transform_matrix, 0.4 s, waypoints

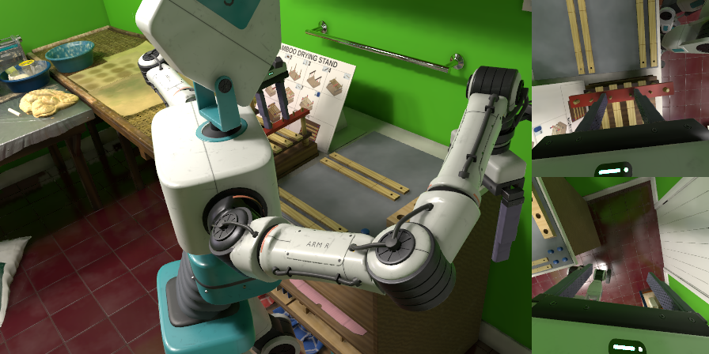R 439 -301 318, 0 0 -100, 0 -100 0, 128. L 279 482 187, 6 -12 -99, -90 -44 0, 63. Base. Camera 1 -882 923, 13 82 -56, 96 -24 -13
right matrix: 1.000 -0.001 -0.001 0.439 -0.001 -1.000 0.001 -0.301 -0.001 -0.001 -1.000 0.318; gripper: 0.128
left matrix: 0.439 -0.896 0.064 0.279 -0.888 -0.443 -0.124 0.482 0.139 -0.003 -0.990 0.187; gripper: 0.063
base: 0.000 0.000 0.000

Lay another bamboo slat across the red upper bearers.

right matrix: 1.000 -0.001 -0.001 0.439 -0.001 -1.000 0.001 -0.301 -0.001 -0.001 -1.000 0.319
left matrix: 0.441 -0.895 0.065 0.282 -0.887 -0.445 -0.122 0.479 0.138 -0.004 -0.990 0.212
